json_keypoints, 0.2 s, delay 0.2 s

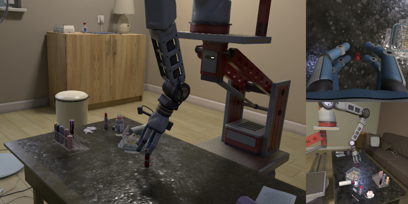R 609 -1 488, 30 -28 -91, -69 -72 0, 33, tips 18 -25 147, 18 25 146, -18 25 147, -18 -25 146. Base. Camera 1303 753 938, -67 -69 -26, -73 69 5
{"arm": {"points": [572.8, 32.9, 596.7, 627.7, 18.2, 487.7, 590.9, -20.5, 487.5], "thumb": [18.4, -24.8, 146.8], "index": [18.4, 24.7, 146.4], "middle": [-18.4, 24.7, 146.5], "ring": [-18.4, -24.6, 146.4]}, "base": [0.0, 0.0, 0.000]}

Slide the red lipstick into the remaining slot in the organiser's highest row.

{"arm": {"points": [572.4, 33.3, 587.5, 627.5, 18.9, 478.5, 590.4, -20.2, 478.2], "thumb": [18.4, -25.2, 146.0], "index": [18.4, 25.2, 146.1], "middle": [-18.4, 25.2, 146.0], "ring": [-18.4, -25.0, 145.9]}, "base": [0.0, 0.2, 0.000]}
